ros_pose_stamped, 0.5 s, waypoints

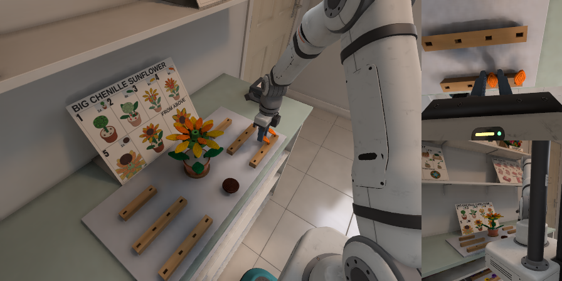R 439 -383 56, -1 0 -100, 2 -100 0, 21. Base. Camera 218 222 644, 43 -55 -71, -78 -63 2
pose: {position: {x: 0.4388, y: -0.3827, z: 0.0560}, orientation: {x: -1.000, y: -0.012, z: 0.006, w: 0.002}}
gripper: {position: 0.0214}
base: {forward: 0.0000, left: 0.0000, turn_left: 0.000}

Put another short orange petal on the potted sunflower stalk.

pose: {position: {x: 0.4466, y: -0.3613, z: 0.1377}, orientation: {x: -0.997, y: -0.081, z: 0.001, w: 0.005}}
gripper: {position: 0.0004}
